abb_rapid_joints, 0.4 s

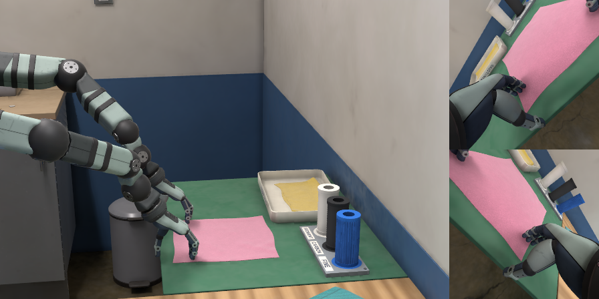R joints 79 13 67 59 40 22 -45, 620 -94 18, -6 -1 -100, 100 0 -6, 70, tips 13 -2 104, 18 80 105, 3 81 105, -11 81 102. L joints 87 9 45 61 31 12 -28, 624 114 18, -7 0 -100, -100 -1 7, 70, tips 12 2 104, 18 -81 105, 3 -80 105, -11 -81 102. Torso joints 806. Base. Camera 564 -1656 780, 11 95 -30, 99 -12 -1
T_ROB_R: MoveAbsJ [78.5,12.9,67.2,59.3,39.6,22.5,-45.0], vmax, fine, tool0;
T_ROB_R: g_MoveTo 69.6;
T_ROB_R: Set_thumb [12.6,-1.8,104.1];
T_ROB_R: Set_index [17.9,80.4,105.5];
T_ROB_R: Set_middle [3.5,80.5,105.3];
T_ROB_R: Set_ring [-10.5,81.3,102.0];
T_ROB_L: MoveAbsJ [87.3,8.8,44.7,61.3,31.2,11.9,-28.1], vmax, fine, tool0;
T_ROB_L: g_MoveTo 70.0;
T_ROB_L: Set_thumb [12.2,2.0,104.2];
T_ROB_L: Set_index [17.9,-80.8,105.1];
T_ROB_L: Set_middle [3.2,-80.4,105.3];
T_ROB_L: Set_ring [-10.7,-81.3,101.8];
Set_torso [806.3];
Set_base [0.0,0.0,0.0];

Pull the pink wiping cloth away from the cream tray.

T_ROB_R: MoveAbsJ [78.2,13.8,66.8,61.7,39.3,24.0,-44.1], vmax, fine, tool0;
T_ROB_R: g_MoveTo 70.0;
T_ROB_R: Set_thumb [12.7,-2.6,104.5];
T_ROB_R: Set_index [18.1,81.0,105.2];
T_ROB_R: Set_ring [-10.9,81.2,102.1];
T_ROB_L: MoveAbsJ [87.4,9.7,44.4,64.2,30.9,13.9,-27.2], vmax, fine, tool0;
T_ROB_L: g_MoveTo 69.8;
T_ROB_L: Set_thumb [12.6,2.6,103.8];
T_ROB_L: Set_index [17.9,-80.9,105.0];
T_ROB_L: Set_middle [3.3,-80.2,105.1];
T_ROB_L: Set_ring [-10.6,-81.3,101.7];
Set_base [0.0,-0.1,0.0];
